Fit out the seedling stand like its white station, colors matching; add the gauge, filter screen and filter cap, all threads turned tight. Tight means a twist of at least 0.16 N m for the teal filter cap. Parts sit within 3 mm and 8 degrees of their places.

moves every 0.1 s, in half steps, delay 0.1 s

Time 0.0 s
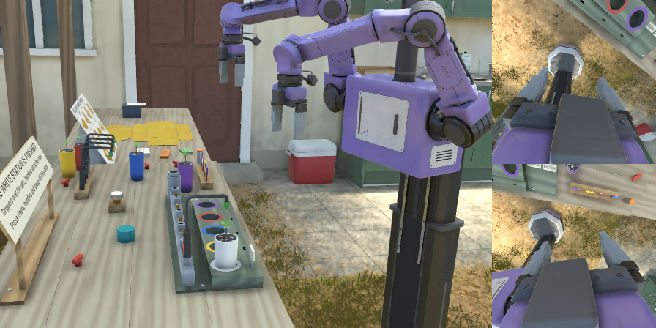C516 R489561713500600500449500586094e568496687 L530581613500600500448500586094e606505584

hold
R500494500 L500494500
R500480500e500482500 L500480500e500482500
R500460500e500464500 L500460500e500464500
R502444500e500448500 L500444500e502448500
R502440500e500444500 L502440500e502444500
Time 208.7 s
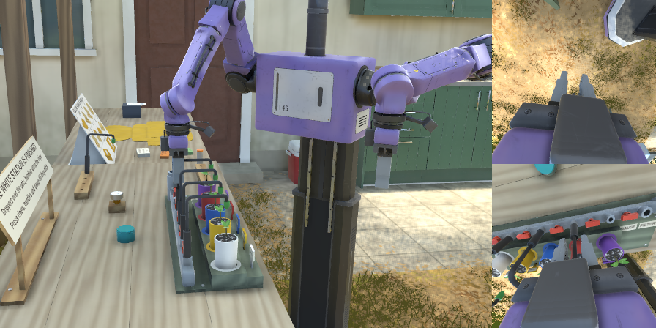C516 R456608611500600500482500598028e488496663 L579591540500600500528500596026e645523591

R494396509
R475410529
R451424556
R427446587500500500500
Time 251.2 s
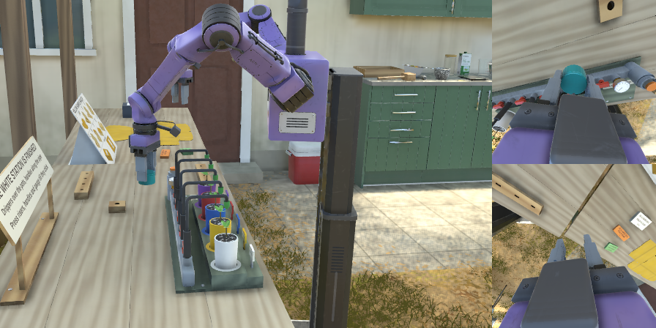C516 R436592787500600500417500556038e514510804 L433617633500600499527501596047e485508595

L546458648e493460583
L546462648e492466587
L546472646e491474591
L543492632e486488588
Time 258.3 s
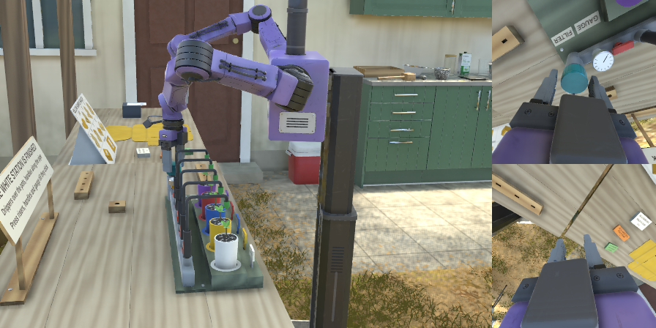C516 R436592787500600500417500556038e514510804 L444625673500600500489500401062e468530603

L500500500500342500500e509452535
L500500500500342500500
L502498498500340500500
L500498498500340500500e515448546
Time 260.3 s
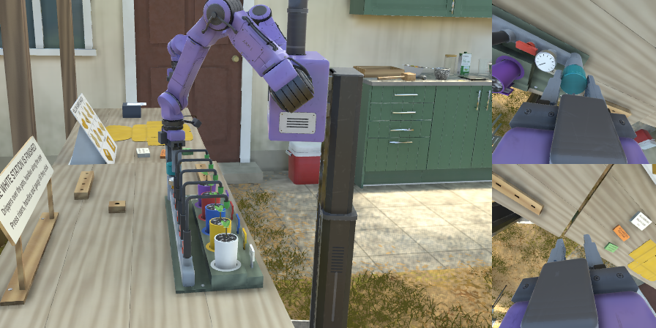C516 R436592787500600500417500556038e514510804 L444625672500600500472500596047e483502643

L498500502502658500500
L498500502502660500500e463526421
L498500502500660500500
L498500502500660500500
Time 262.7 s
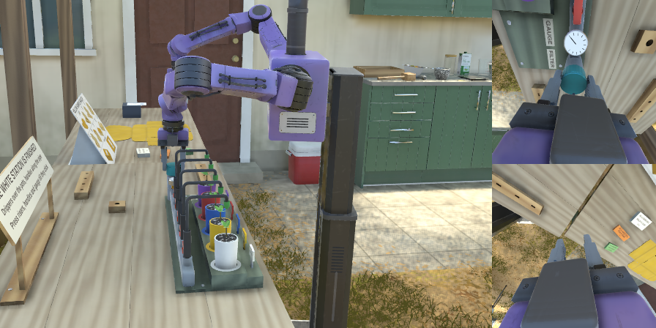C516 R436592786500600500417500556038e514510804 L444626672500600500400500496047e467541598

hold
hold
L498500500500500500500
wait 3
L498500502500448500515
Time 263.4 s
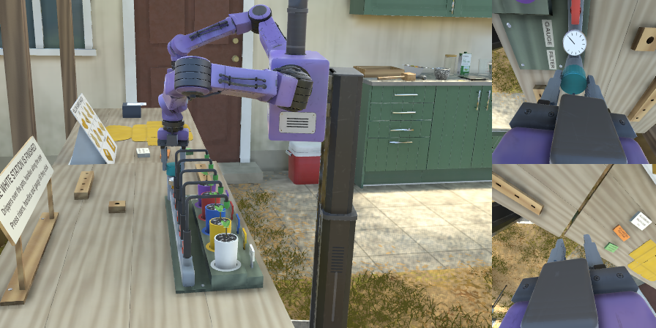C516 R436592787500600500417500556038e514510804 L444626672500600500400500497047e467541598

L496500503500398500500e500476510
L496500503500358500500
L500500502500346500500
L502498502500344500500e502454524
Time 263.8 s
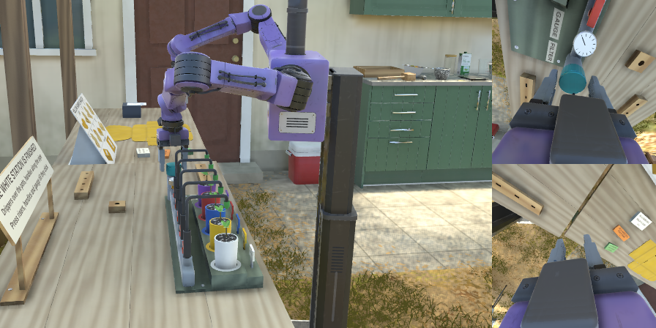C516 R436592787500600500417500556038e514510804 L444626673500600500416500446062e467536600

L502498500500342500500
L502498500500342500500e505454528
L500500500500342500500
L500500500500342500500e508452533
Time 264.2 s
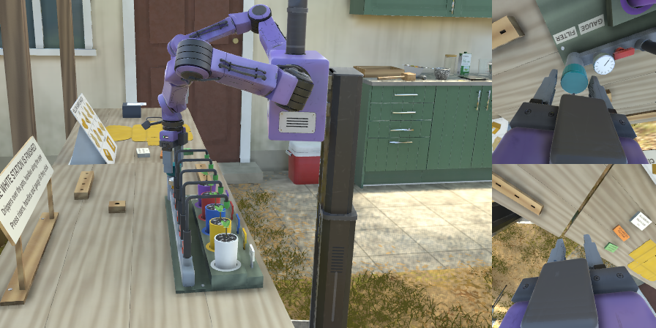C516 R436592787500600500417500556038e514510804 L444626673500600500489500401062e468528605

L500500500500342500500
L500500500500342500500e512450541
L500500500500342500500
L500500500500342500500
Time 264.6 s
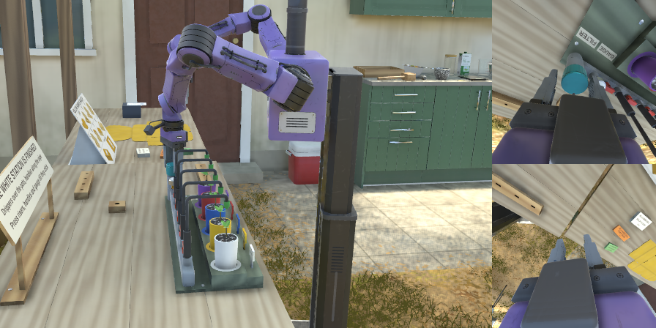C516 R436592787500600500417500556038e514510804 L444626673500600500578500437062e470520611

L500498498500342498500e518450556
L500498500500342498500
L500498500500342500500e524456561
L500500500500342500500
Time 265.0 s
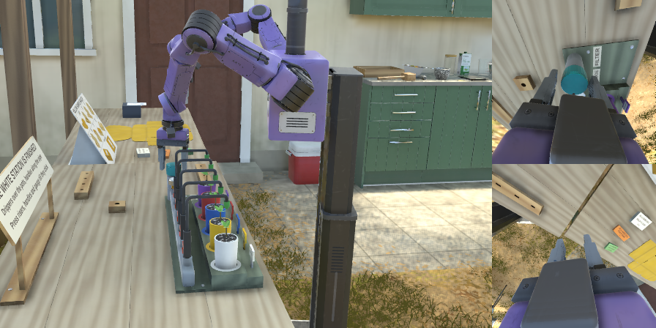C516 R436592787500600500417500556038e514510804 L444626673500600500599500511062e473511621

L500500500500342500500
L500500498500342500500
L500498500500342500500
L500500500500342500500e531476569
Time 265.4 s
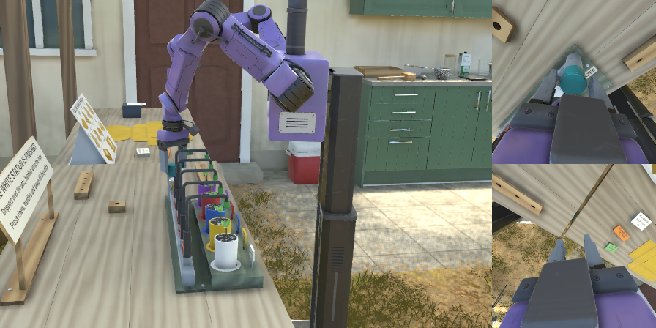C516 R436592787500600500417500556038e514510804 L444626673500600500544500590062e478505633

L500500500500342500500
L500500500500342500500
L500498498500358500482
L500500498500442500500
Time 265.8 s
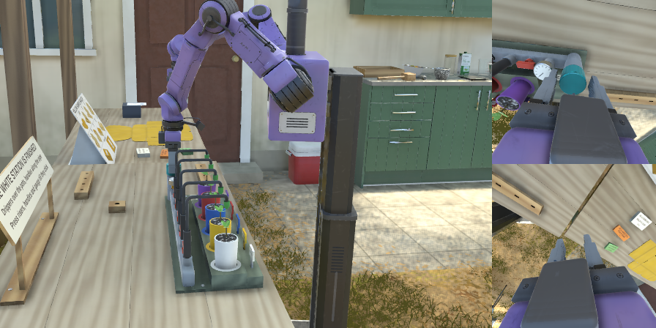C516 R436592787500600500417500556038e514510804 L444626673500600500458500591062e483502644

L500500500500538500500
L498500502502614500500e472510446
L498500502502648500500
L498500502502658500496
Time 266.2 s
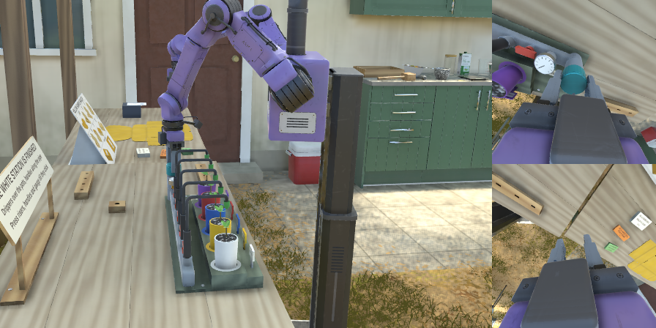C516 R436592787500600500417500556038e514510804 L444626672500600500482500598047e481503640

L500500502500660500500e465526423
L500500502500660500500
L500500502502660500500
L498500500502660500500
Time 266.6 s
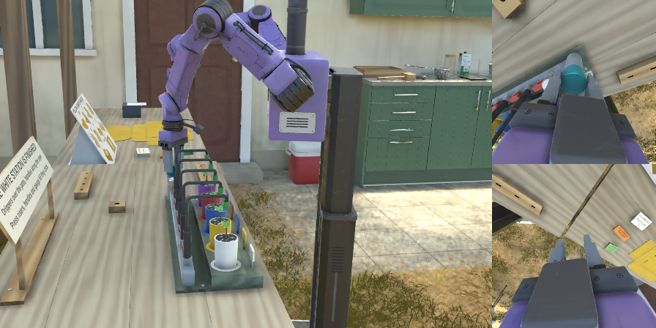C516 R436592786500600500417500556038e514510804 L444626673500600500574500567047e476507628

L498500500500658500500
L498500500500658500500e472552428
L498500500500658500500
L498500500500658500500
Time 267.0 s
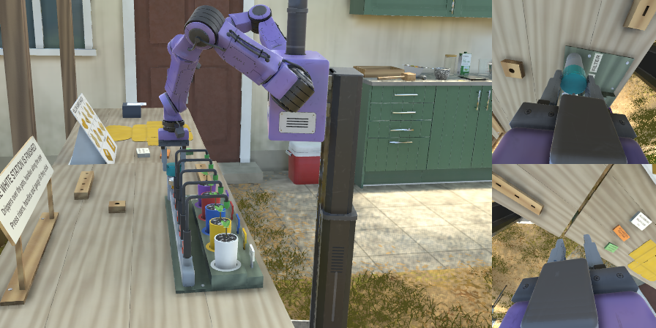C516 R436592787500600500417500556038e514510805 L444626673500600500599500484047e472515617

L498500500502658500500e483554442
L496500501500658500500
L496500501500658500500e487558452
L496500501500658500500
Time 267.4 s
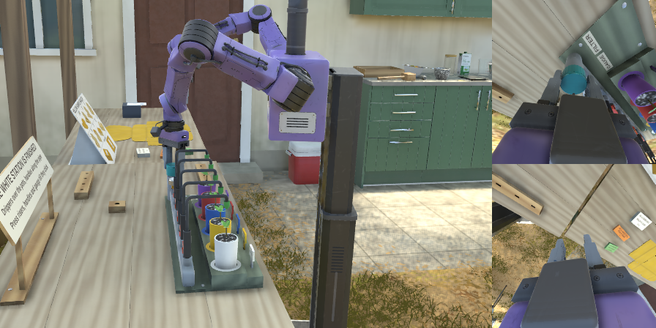C516 R436592787500600500417500556038e514510804 L445626673500600500558500419047e469523608

L496500501500658500500
L496500501500658500500e492554467
L496500503500658500500
L496500503500658500500
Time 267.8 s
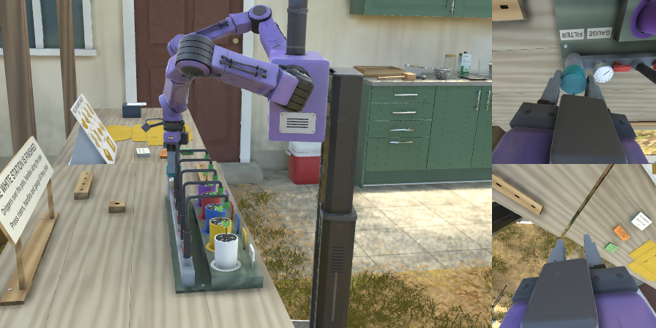C516 R436592786500600500417500556038e514510804 L445626672500600500473500404047e468532602

L496500503500658500500e496546478
L496500503500658500500
L496500503500650500500e498546480
L496500503500608500500
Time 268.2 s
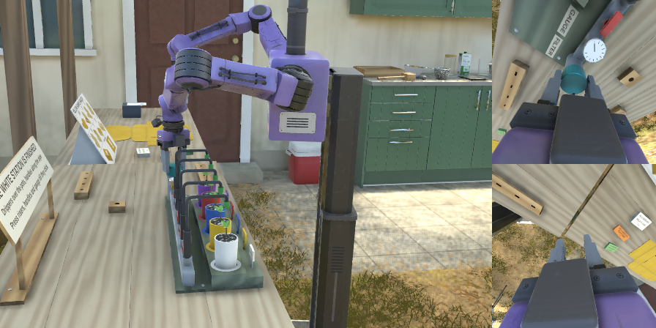C516 R436592786500600500417500556038e514510804 L445627672500600500408500460047e467539599

L496500503502560500500
hold
hold
hold
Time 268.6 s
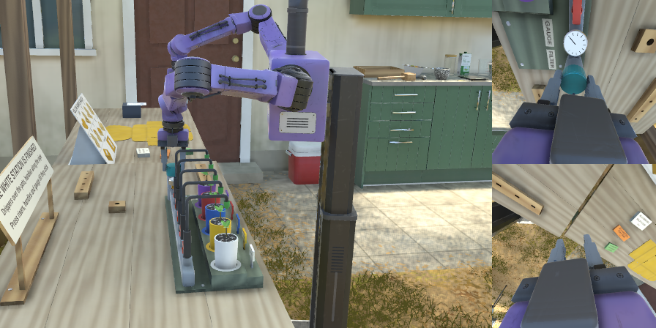C516 R436592786500600500417500556038e514510804 L444627672500600500400500496047e467541598

L496500503500500500500
hold
hold
L498500500
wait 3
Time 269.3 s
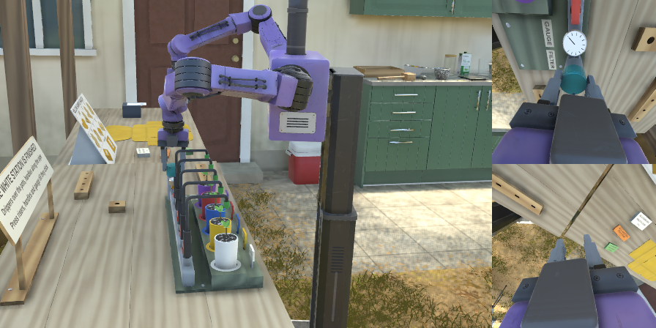C516 R436592787500600500417500556038e514510804 L444627672500600500400500497047e467541597

L498500502500450500515
L496500503500400500500e499474514
L497500505500358500500
L500500502500344500500e501460518
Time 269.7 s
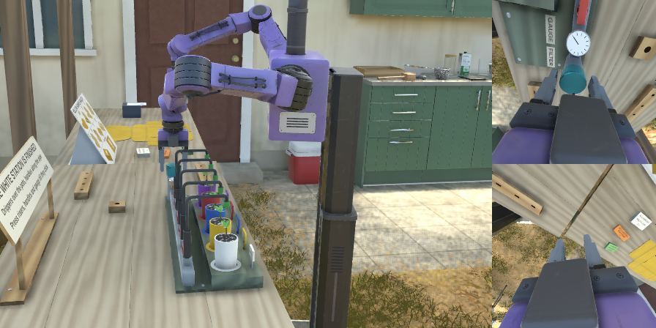C516 R436592787500600500417500556038e514510804 L444627672500600500410500456062e467538599

L502500502500342500500
L502498500500342500500
L502500500500342500500e505454526
L500498500500342500500
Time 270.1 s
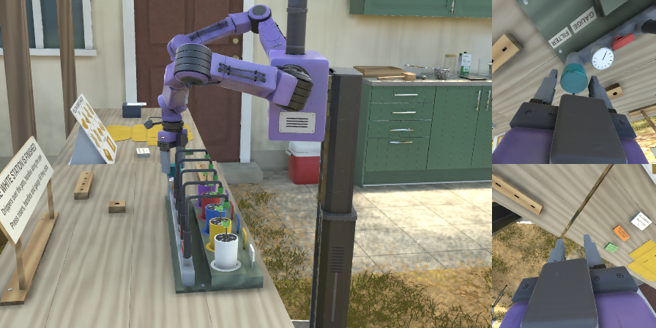C516 R436592787500600500417500556038e514510804 L444627673500600500467500406062e468531603

L500500500500342500500
L500498500500342500500e509452535
L500500500500342500500
L502500500500342500500
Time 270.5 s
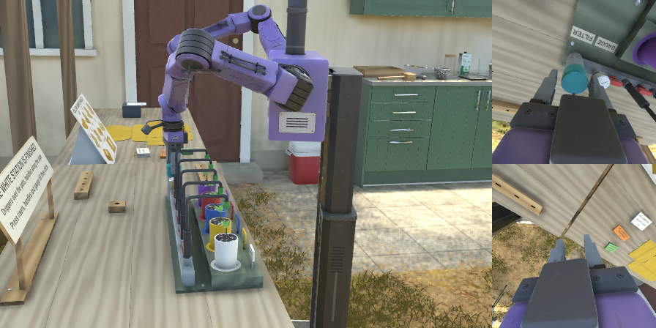C516 R436592787500600500417500556038e514510804 L444627673500600500562500422062e469523609

L500500500500342500500e515450550
L500498500500342500500
L500498500500342500500
L500498498500342500500e522452563
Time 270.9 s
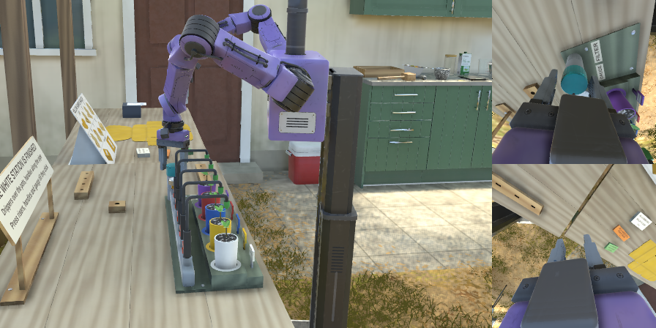C516 R436592787500600500417500556038e514510804 L444627673500600500599500489062e472514618

L500500498500342500500
L500500498500342500500
L500500500500342500500
L500500500500342500500e529470570
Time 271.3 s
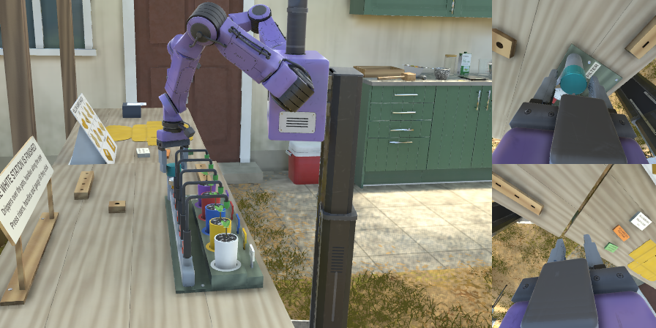C516 R436592787500600500417500556038e514510804 L444627673500600500571500570062e476507630

L500498500500342500500
L498498500500342500500
L498500500500342500500
L500500498500358500482
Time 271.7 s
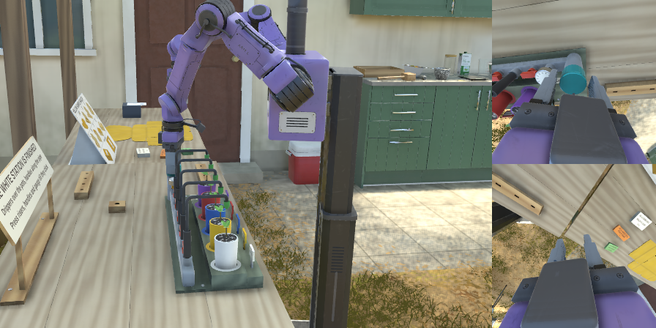C516 R436592787500600500417500556038e514510804 L444627673500600500489500599062e481503641

L500500500500442500500
L500500502502538500500
L498500502502614500500e475512444
L500500502502648500500
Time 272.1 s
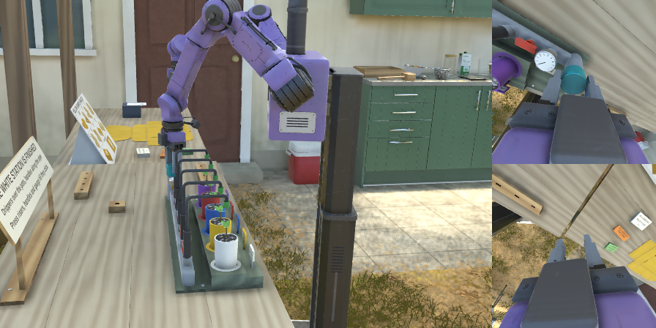C516 R436592787500600500417500556038e514510804 L444627672500600500462500593047e482503642

L500500502502660500497
L500500502502662500500e465528423
L500500502502660500500
L500500502502658500500
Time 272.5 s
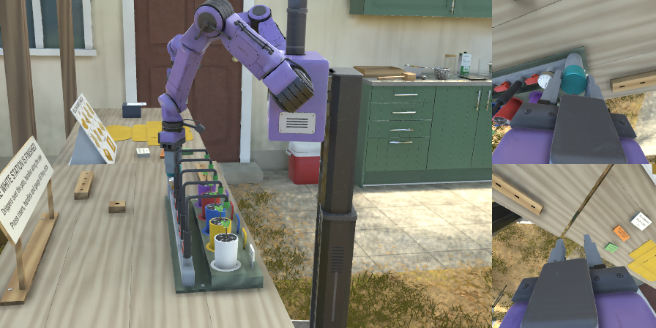C516 R436592787500600500417500556038e514510804 L444627673500600500548500588047e477507630

L500500500502658500500e469544422
L498500500502658500500
L498500500502658500500
L498500500502658500500e477554431
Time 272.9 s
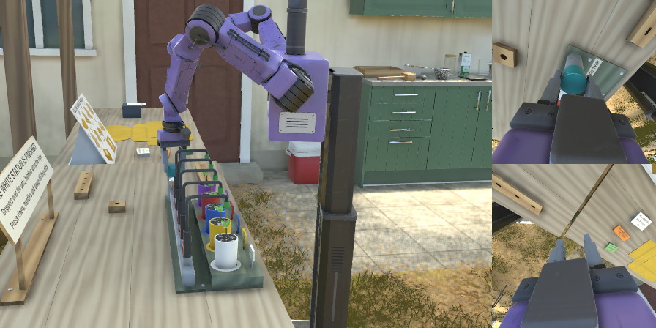C516 R436592787500600500417500556038e514510804 L444627673500600500599500517047e472514619

L498500500502658500500
L498500500502658500500e483558440
L496500501500658500500
L496500501500658500500e487556454
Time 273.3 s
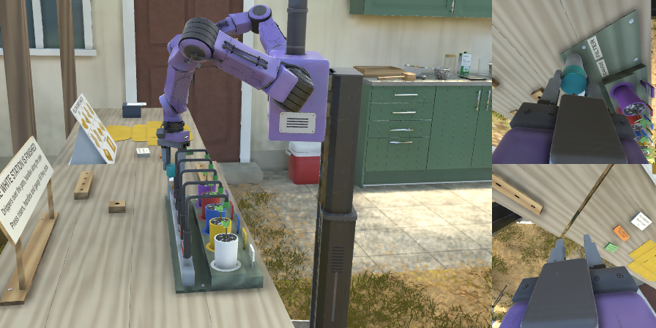C516 R436592787500600500417500556038e514510804 L445627673500600500575500434047e469522610

L496500501500658500500
L496500501500658500500
L496500501500658500500e494552467
L496500501500658500500
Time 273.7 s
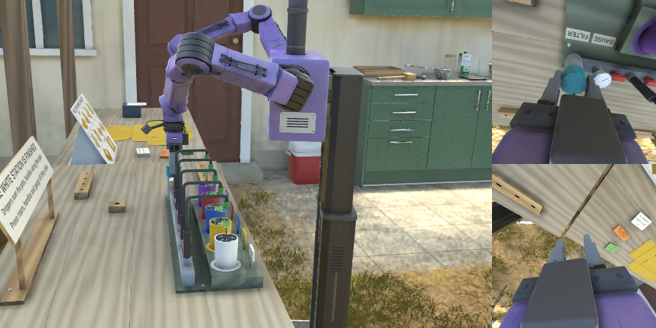C516 R436592786500600500417500556038e514510804 L445627672500600500495500400047e468530604

L496500503500658500500
L496500503502658500500e498546476
L500500500500500500500
L500500500500450500505
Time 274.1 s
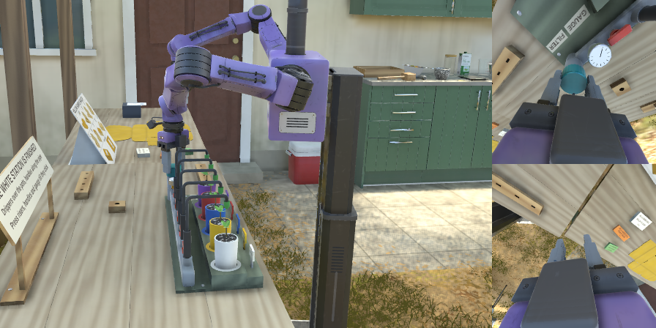C516 R436592787500600500417500556038e514510804 L444627673500600500421500439048e467537600

hold
hold
hold
L502500500498500500500
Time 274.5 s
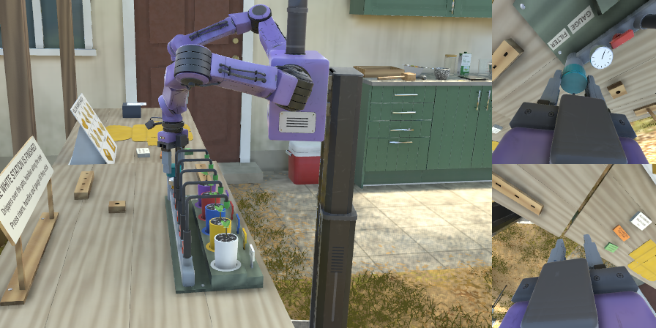C516 R436592787500600500417500556038e514510805 L444627673500600500443500418047e467534601

L502500500498516500500
L502500500498532500500
L502500500498546500500e499518492
L502500500498552500500
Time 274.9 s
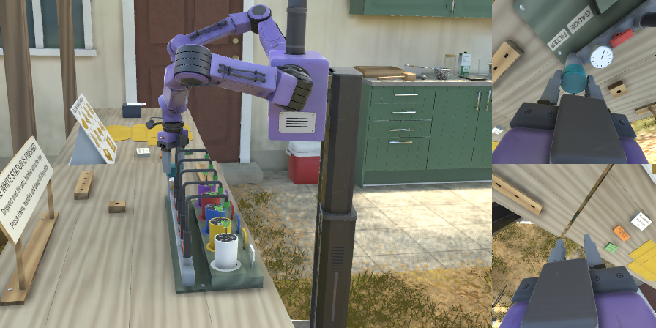C516 R436592787500600500417500556038e514510805 L444627673500600500435500424047e467535601

L502500500500554500500
L500500498500552500500
L500500498500538500500
hold
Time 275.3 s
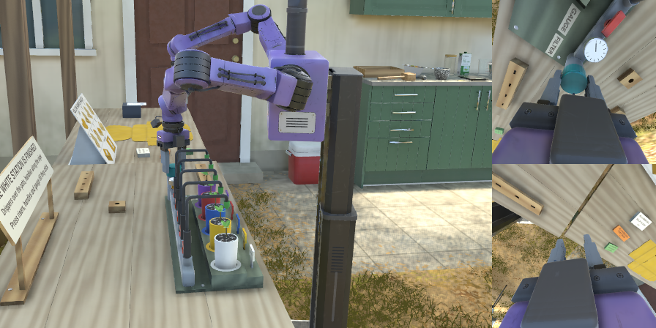C516 R436592787500600500417500556038e514510804 L444627672500600500417500445048e467538599

L500500500
hold
hold
L500500500500502500513
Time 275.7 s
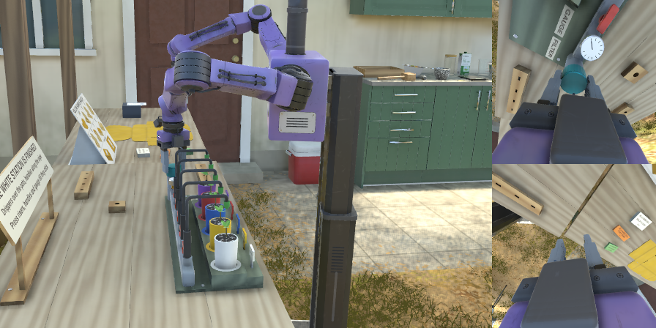C516 R436592787500600500417500556038e514510804 L444627672500600500414500449047e467538599

hold
hold
hold
L500486500
L500464500
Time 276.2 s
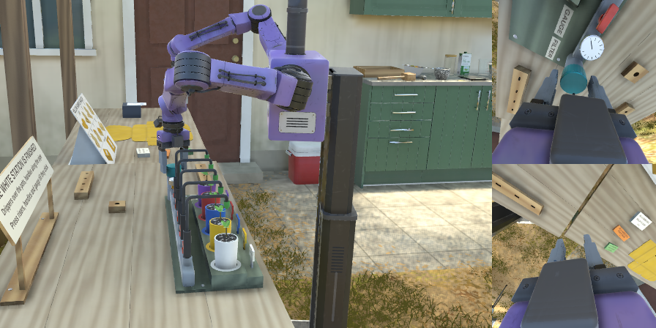C516 R436592787500600500417500556038e514510804 L444627672500600500413500450060e467538599

L499440492500492500500
L498426480500478500500
L495424462500460500500e532456464
L492430447500442500500e538458454
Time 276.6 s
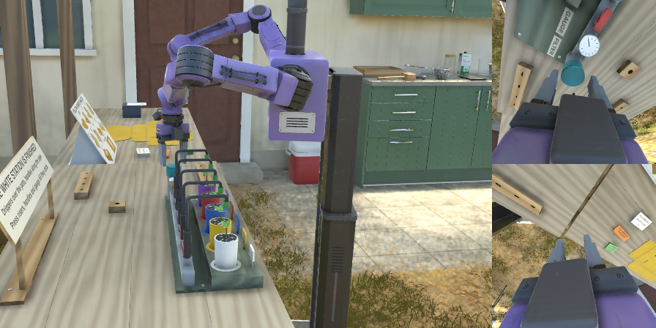C516 R436592787500600500417500556038e514510804 L444616670500600500419500442060e471531596

L490438435500432500500e542462453
L489448431500426500500e546464451
L489456429500424500500e546468455
L489462429500422498500e545474457
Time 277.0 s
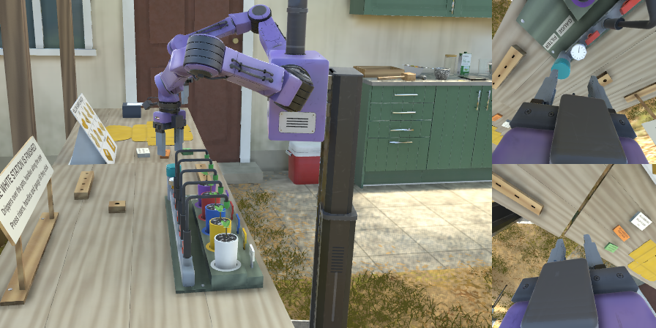C516 R436592786500600500417500556038e514510804 L442608661499600500443500418060e478525588

L489468429500422498500e543478459
L487472429500422498500e542482462
L486476427498422500500
L486478427498422500500
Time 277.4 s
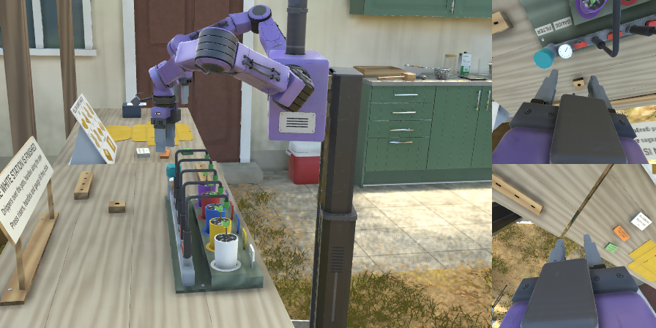C516 R436592787500600500417500556038e514510805 L440602647500600501490501401060e485522581

L489480429498424500500
L489480429500424500500
L489482429500424500500
L486482427500422500500e540498472
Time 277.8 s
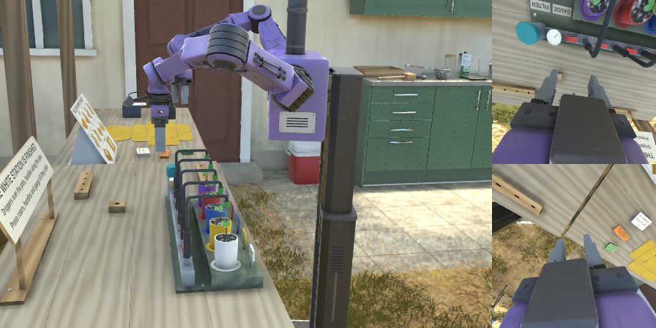C516 R436592787500600500417500556038e514510805 L438599636500600500533501406060e493520576

L486482427500422500500e538498475
L489484429500422500500e536500477
L489484429498422500500e535496479
L489486429498422498500
